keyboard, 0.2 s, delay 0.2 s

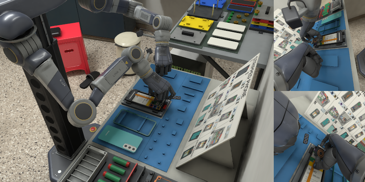R 67 798 822, 3 100 -1, 90 -3 -44, 24, tips 16 20 106, 17 74 108, 7 44 65, -10 41 59, -21 41 53. L 59 780 953, -9 99 -6, -5 6 100, 0, tips 21 -44 81, 17 -48 125, 6 -44 74, -10 -40 66, -22 -39 60. Base. Camera 834, -3 67 74, 100 5 0

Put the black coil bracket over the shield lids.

R> a1 f2 x15
